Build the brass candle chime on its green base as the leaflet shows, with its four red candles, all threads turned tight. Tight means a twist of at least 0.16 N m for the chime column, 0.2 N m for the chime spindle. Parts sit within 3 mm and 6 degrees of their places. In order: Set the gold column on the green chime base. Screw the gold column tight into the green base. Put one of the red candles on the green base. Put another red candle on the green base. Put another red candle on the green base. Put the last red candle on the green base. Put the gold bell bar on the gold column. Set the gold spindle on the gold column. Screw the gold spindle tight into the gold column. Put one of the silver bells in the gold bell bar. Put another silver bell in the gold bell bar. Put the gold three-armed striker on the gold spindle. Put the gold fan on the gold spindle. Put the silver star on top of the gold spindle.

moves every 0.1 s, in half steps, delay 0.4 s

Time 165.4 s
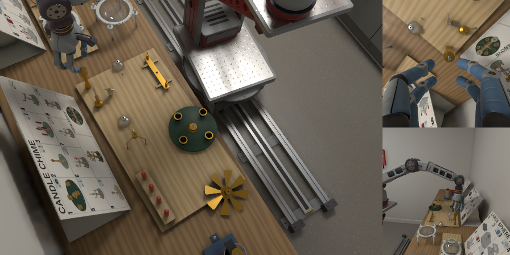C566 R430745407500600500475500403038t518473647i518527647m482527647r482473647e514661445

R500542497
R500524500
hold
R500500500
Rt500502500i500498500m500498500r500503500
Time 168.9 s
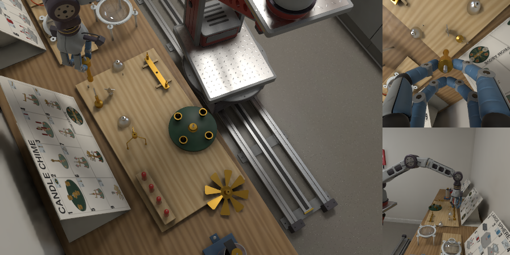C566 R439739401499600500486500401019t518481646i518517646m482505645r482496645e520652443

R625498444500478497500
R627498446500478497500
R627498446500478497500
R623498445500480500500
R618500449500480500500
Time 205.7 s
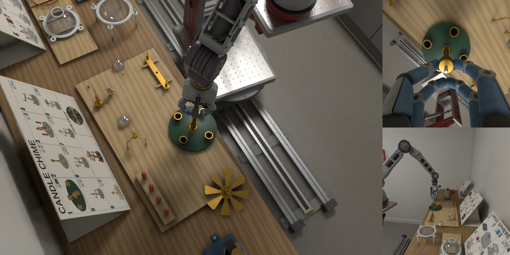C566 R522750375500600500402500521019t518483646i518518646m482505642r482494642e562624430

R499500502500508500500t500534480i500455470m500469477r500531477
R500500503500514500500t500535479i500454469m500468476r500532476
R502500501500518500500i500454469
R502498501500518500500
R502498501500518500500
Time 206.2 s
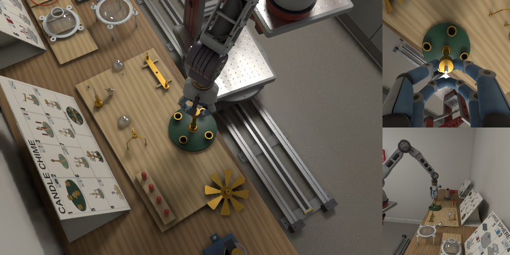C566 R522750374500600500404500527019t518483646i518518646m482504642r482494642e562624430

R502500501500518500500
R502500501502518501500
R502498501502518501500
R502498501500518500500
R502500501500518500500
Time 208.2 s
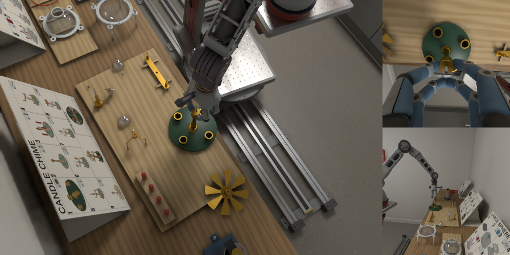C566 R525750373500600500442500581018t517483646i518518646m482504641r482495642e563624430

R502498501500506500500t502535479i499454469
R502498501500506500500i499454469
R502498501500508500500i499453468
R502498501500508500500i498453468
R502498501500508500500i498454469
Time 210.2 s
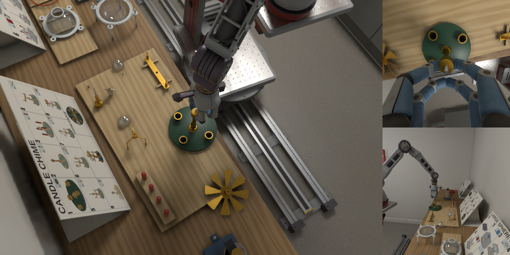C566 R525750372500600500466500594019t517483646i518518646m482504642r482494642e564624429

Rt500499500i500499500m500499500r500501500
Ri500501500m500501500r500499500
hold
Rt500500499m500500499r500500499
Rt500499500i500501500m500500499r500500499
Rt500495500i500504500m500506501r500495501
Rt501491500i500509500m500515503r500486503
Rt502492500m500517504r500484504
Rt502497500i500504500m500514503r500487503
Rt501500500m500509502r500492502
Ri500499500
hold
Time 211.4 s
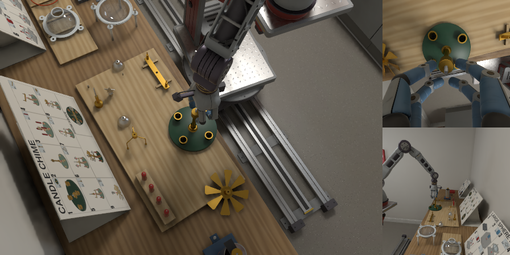C566 R525750372500600500467500594035t517474646i518525647m482515644r482485644e564624429

Rr500498500
Rr500499500
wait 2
R500482500
R500454500r500501500
R495436497494494505500t500504500i500496500m500497500r500504500
R488434486484486513500t500505500i500495500m500495500r500505500
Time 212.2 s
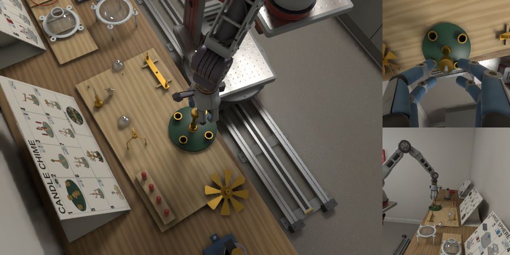C566 R525750372500600500467500594039t518473646i518527647m482526646r482473647e564624429

R468452465472478522500i500495500r500505500
R440478435463468535500t500501500i500498500m500499500r500502500
R421496417460462543500t500508497i500488496m500488496r500512496
R416500411462460547500t500501500i500498500m500499500r500501500
R416504411466462552500t500504499i500494498m500494498r500507498
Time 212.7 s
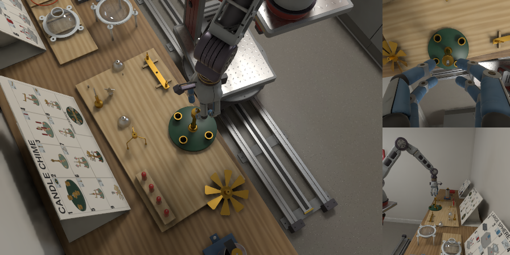C566 R524739370496600494462504592033t518476646i518525647m482524646r482476647e568619435

R418506412468466556500t500509498i500487496m500488496r500513496
R423510418471468555500t500499501i500503501m500503501r500497501
R428518425474468550500r500493502
R439530437473470542500
R453544452470468528500
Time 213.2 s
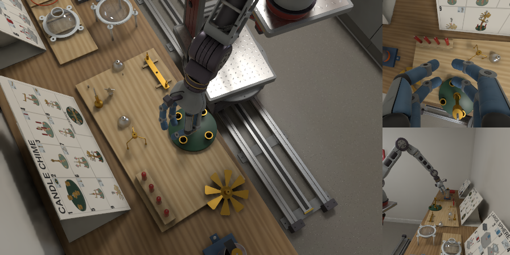C566 R504736348469584456430511571021t518481646i518518645m482518645r482483645e564621433

R469556471472466515500
R485568490478466504500
R497566500483472496500
R500552503487478494500
R500532503492486497500
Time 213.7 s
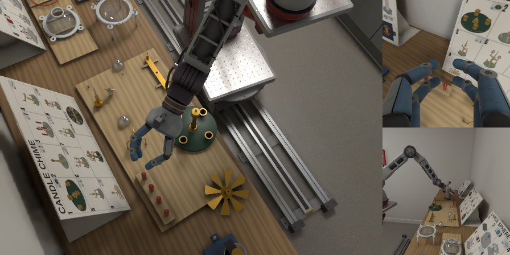C566 R486741328458553427412494547024t518480647i518520646m482520646r482480646e551637422

R499514502497494498500
hold
hold
R502504501
R503520502499500502500
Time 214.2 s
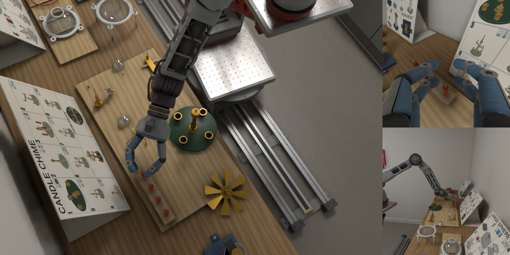C566 R484754327476543413403500526025t518480647i518520646m482520646r482480646e537651420

R504538501499498502500
R503542500
R502534501
R502522501
R500508500
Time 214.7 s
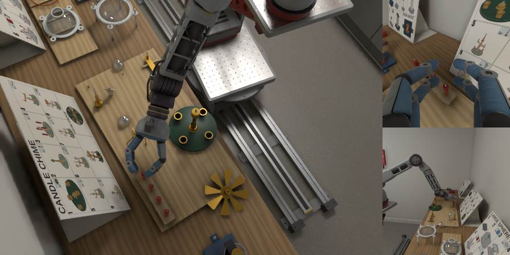C566 R485756327477542412403500525025t518480647i518520646m482520646r482480646e536653420

hold
Rt500502500i500499500m500499500r500501500
Rt500505500i500496500m500496500r500504500
hold
Rt500505500i500496500m500496500r500504500
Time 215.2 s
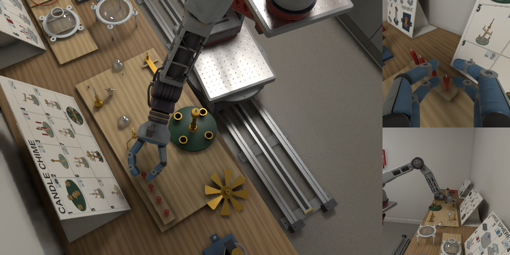C566 R485764327478542412403500525025t518480647i518520646m482520646r482480646e534658417

Rt500505500i500496500m500496500r500504500
Rt500505500i500496500m500496500r500504500
Rt500505500i500496500m500496500r500504500
Rt500505500i500496500m500496500r500504500
Rt500505500i500496500m500501500r500499500
Rt500505500i500496500m500501500r500499500
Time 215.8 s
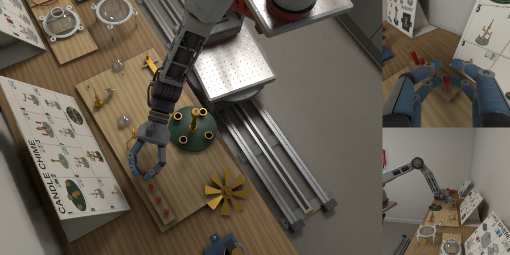C566 R485764327478542412403500525014t518486647i518516646m482516646r482484646e534658418

Ri500496500
Ri500496500
Ri500495500
Rt500502499i500498499m500498499r500503499
Rt500506497i500493496m500492497r500508497
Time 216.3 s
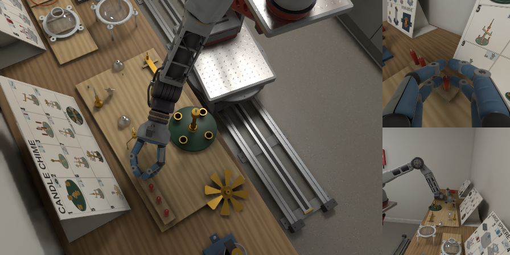C566 R485764327478542412403500525001t518493647i518511646m482514647r482486647e534658418

Rt500505498i500495497m500494498r500506498
hold
R500496500
R500476500
R504454505
R516456533500492500500t500503498i500496498
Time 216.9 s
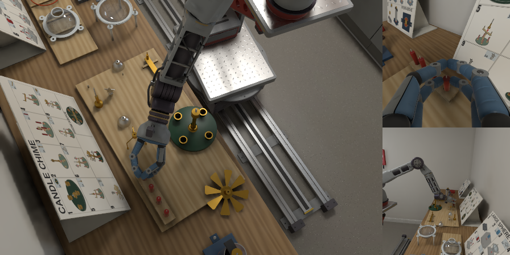C566 R485764327478542412403500525000t518496646i518508646m482513646r482487646e534658418

R528470564500482500500
R540482592500472500500
R552490610500468500500
R555494620500466500500
R555494620500464500500
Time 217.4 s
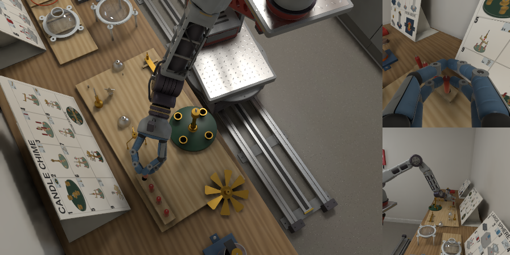C566 R487756329479542411403500523000t518496647i518508646m482513646r482487646e536652421

R550494612501466498500
R547494600501470498500t500502499
R537496575500476500500
R525498552500484500500
R511500525
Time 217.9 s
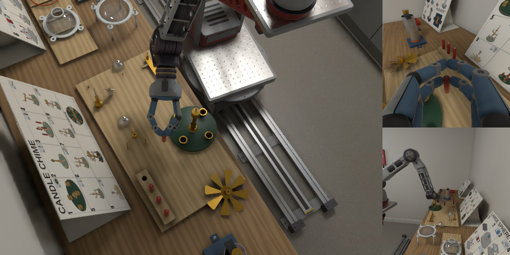C566 R500753358504542409400499495000t518496646i518508646m482513646r482487646e531642438

R504500508501496498500
hold
hold
R497510505497500500500
R496520509496500499500
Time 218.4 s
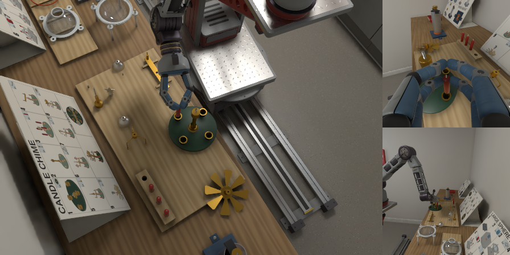C566 R509752376519542411402499478000t518495646i518508646m482513646r482487646e528639448

R498522506
R502518501
R500510500i500497499
hold
hold
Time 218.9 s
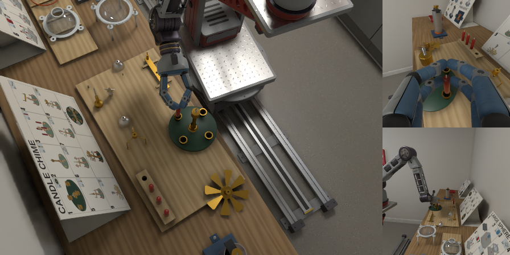C566 R509754377521541411403499477000t518495646i518508646m482513646r482487646e526641448

hold
R500502500
R500506500
R500510500
R500510500
R500510500
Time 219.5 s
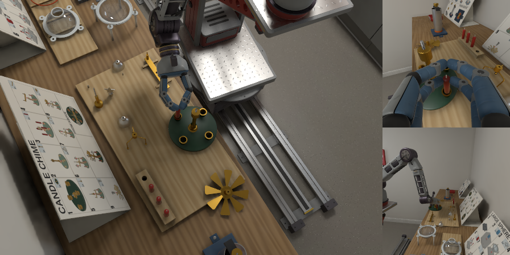C566 R509757378521541411403499477000t518495646i518509646m482513646r482487646e525643448

R500510500
R500510500
R500510500
R500510500
R500510500
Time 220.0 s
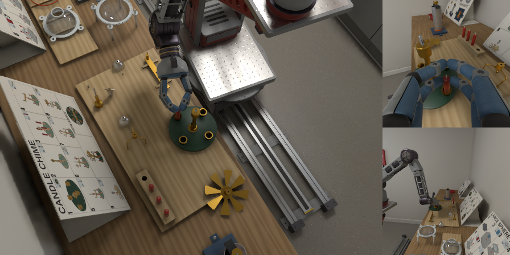C566 R509759378521541411403499477000t518495646i518509646m482513646r482487646e523645447

R500508500
Rm500496499
hold
hold
R500496500
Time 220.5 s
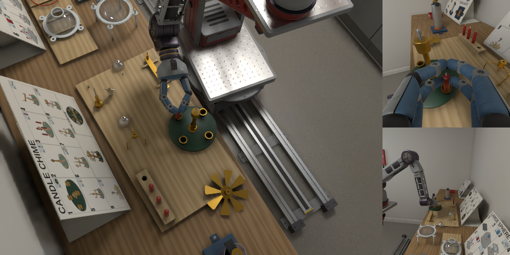C566 R509762378521541411403500477000t518495646i518509646m482512646r482488646e522647447

R501492498
hold
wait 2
R500500500490500500500
R501500498482500502500
R500502497482500502500
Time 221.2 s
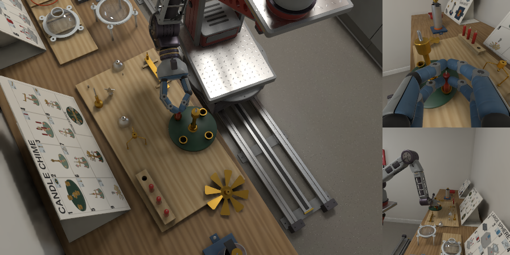C566 R509761378521541411403499477000t518496646i518509646m482510645r482490645e522647447

R502502497484500501500
hold
hold
hold
hold
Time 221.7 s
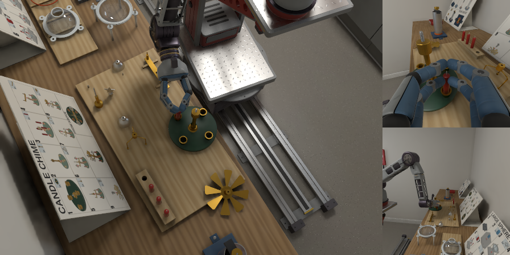C566 R509761378521534408403497477000t518496646i518509646m482510645r482490645e519651447

R501504496
R501510496
R501512496
R501496498
R501492498
hold
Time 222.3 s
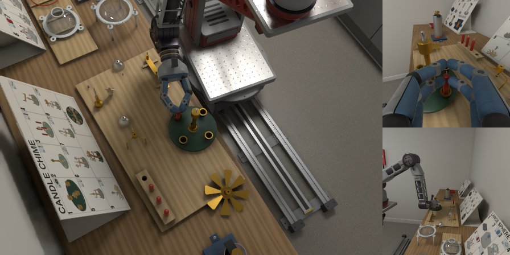C566 R509761378521529407403495477000t518496646i518509646m482511645r482490645e518652447

hold
hold
hold
R501500496t500501499i500498499m500498499r500502499
Rt500493500i500504500m500503500r500497500
Rt500486501i500511501m500507501r500493501
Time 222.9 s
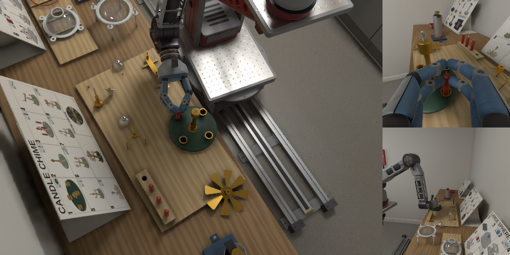C566 R509761378521529407403496477000t518496646i518509646m482511646r482489646e518652447

Rt500484501i500513501m500509502r500491502
Rt500489500m500508501r500492501
Ri500505500m500504501r500496501
Rt500499500m500501500
hold
Rt500501501i500499500
Rt500501500
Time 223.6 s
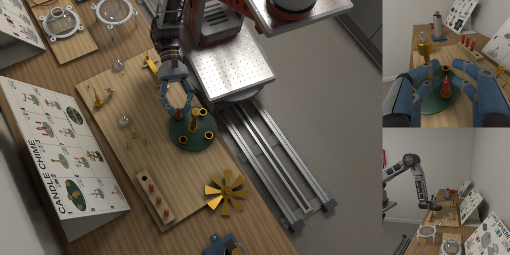C566 R509761377521529407403496477024t518480647i518520647m482519647r482481647e518653446

hold
hold
R500476503
R500448503
R498422496500504500500
R492414480498510499500
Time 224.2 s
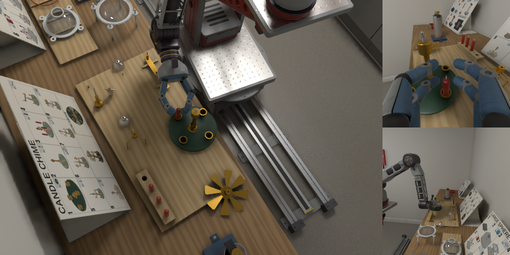C566 R509761377521529407403496477025t518480647i518521647m482520647r482479647e518653446

R481432440500514497500
R468462396500516497500
R464482374500516497500
R461494372500516497500
R462500370500516500500
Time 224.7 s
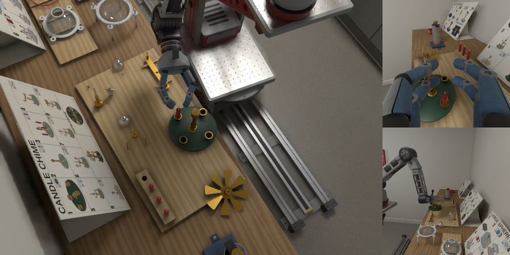C566 R508746376517528406402496481025t518480647i518520647m482520647r482479647e526640449

R461504372500518500500
R464510378500518497500
R469522392500516497500
R478542421500514500500
R484562450500514500500
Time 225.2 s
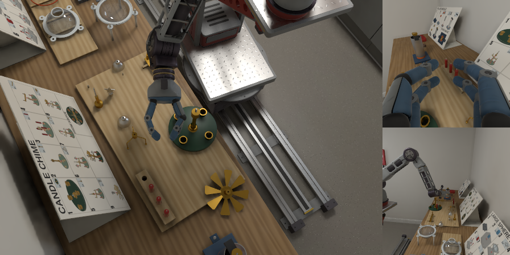C566 R498741344505528404400498495025t518480647i518520647m482520647r482479647e534642433

R493562475500512500500
R497552493500508500500
R500530500
R500512500500502500500
hold
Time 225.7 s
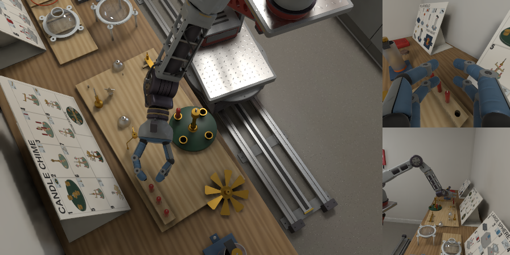C566 R491749319492528404400500508025t518480647i518520647m482520647r482479647e535655419

hold
R500520500
R502540501500500497500
R503544500
R502534501
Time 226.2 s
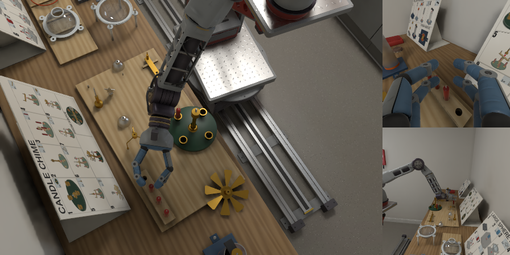C566 R491756318489528405401500512025t518480647i518520647m482520647r482479647e534660416

R500522500
R500508500
hold
Rt500502500i500498500m500498500r500503500
Rt500505500i500494500m500494500r500506500
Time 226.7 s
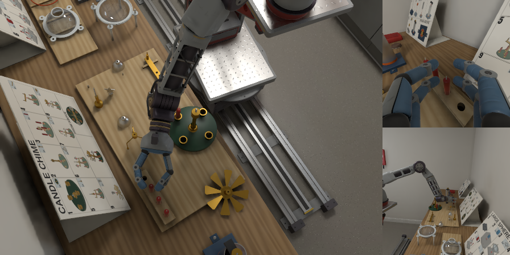C566 R491764318489528405401501512025t518480647i518520647m482520647r482479647e532667414

Rt500505500r500506500
Rt500505500i500494500m500494500r500507500
Rt500505500i500494500m500494500r500507500
Rt500505500i500494500m500494500r500507500
Rt500505500i500494500m500499500r500502499
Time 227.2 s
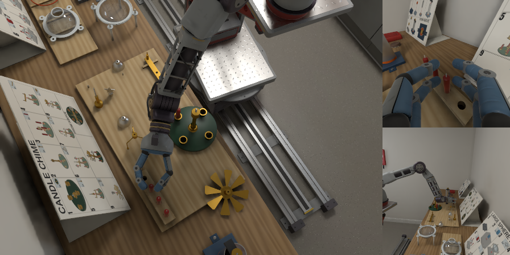C566 R491765318489528405401501512019t518483647i518517647m482517647r482483647e532667414

Rt500505500i500494500m500499499
Rt500505500i500494500
Ri500498500m500496499r500503499
Rt500503498i500495497m500491497r500509497
Rt500505496i500490494m500487495r500513495
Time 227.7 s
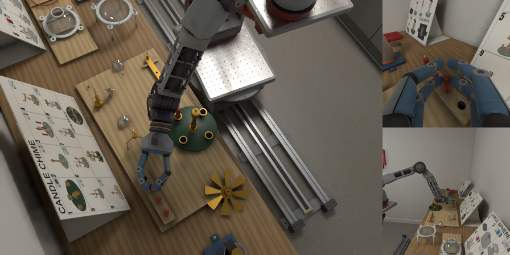C566 R491765318489528405401501512003t518490647i518509647m482514648r482487648e532667414

Rt500502498i500494497m500491497r500509497
Ri500497498m500493497r500508497
hold
R500496500t500502499
R500476500
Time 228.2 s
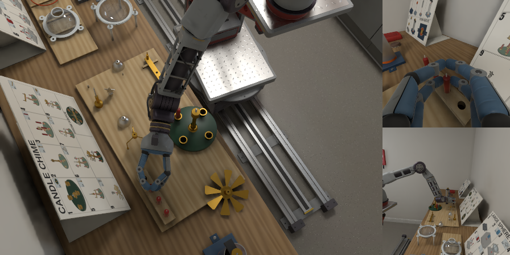C566 R491765318489528405401501512000t518493646i518505646m482513647r482488647e532667414

R502454504498496499500
R509456521500478500500i500496499
R520470541500458500500
R527482559500440500500
R535490569499428502500
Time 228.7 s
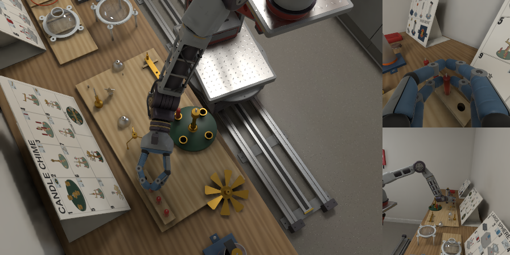C566 R491761318489528405401501511000t518493646i518506646m482513647r482488647e533666414

R537496573500422500500
R538498574500420500500
R538498574500420500500
R538496574500422500500
R536496567500426500500
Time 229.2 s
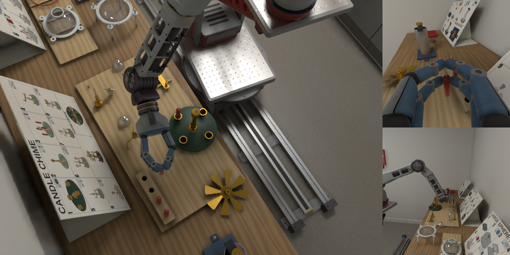C566 R499755332534528410406500465000t518492646i518505646m482513647r482488647e525663424

R533498560500432500500
R526498543500448500500
R516498529498466499500
R510500514500480497500
R504500505
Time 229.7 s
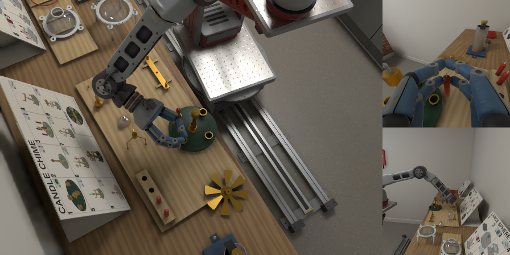C566 R510754352583529453451499413000t518492646i518505646m482513647r482488647e518676425

R502500501500498500500
hold
hold
R496508499500500497500
R492514501501500496500
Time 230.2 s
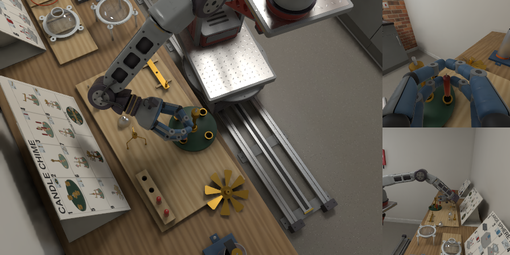C566 R514753358592528472471500404000t518492646i518505646m482513647r482488647e518683422

R493516500501500496500
R497514500
R500510500
hold
hold
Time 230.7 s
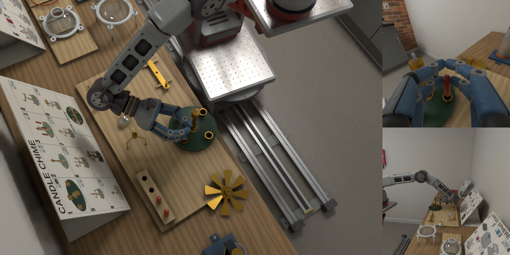C566 R513755358592527472471500404000t518492646i518505646m482513647r482488647e517686422

R500502500
R500506500
R500510500
R500512500
R500512500
R501510498
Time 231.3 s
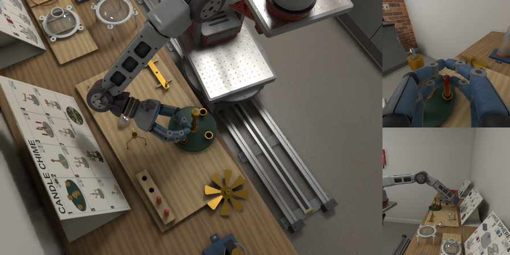C566 R513757358592526472471500404000t518492646i518505646m482513647r482488647e517688422

R501508498
R500508500
R499510502
R500510500
R500508500
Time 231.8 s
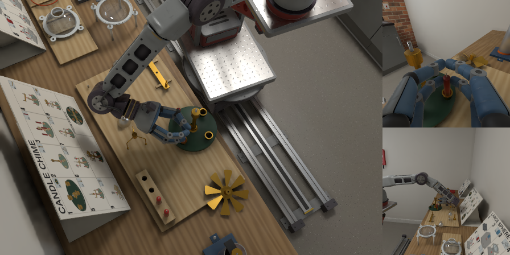C566 R513760358593526472471500404000t518492646i518505646m482513647r482488647e517691422

hold
R500502500
hold
hold
Rt500501500i500498499m500494498r500506498
